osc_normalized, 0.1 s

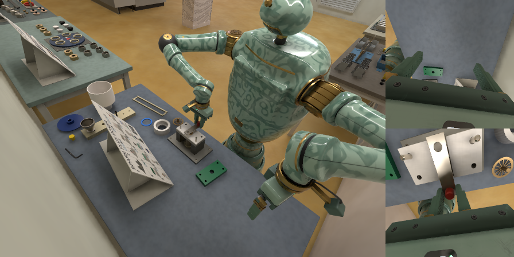R 326 -98 126, 1 0 -100, 27 -96 0, 25. L 435 389 329, 0 1 -100, 100 0 0, 110. Base. Camera 730 436 792, -39 -57 -73, -86 50 7

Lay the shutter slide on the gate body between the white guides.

[0.000, 0.000, -0.043, 0.000, 0.000, 0.000, 1.00, 0.000, 0.000, 0.000, 0.000, 0.000, 0.000, -1.00, 0.000, 0.000, 0.000]
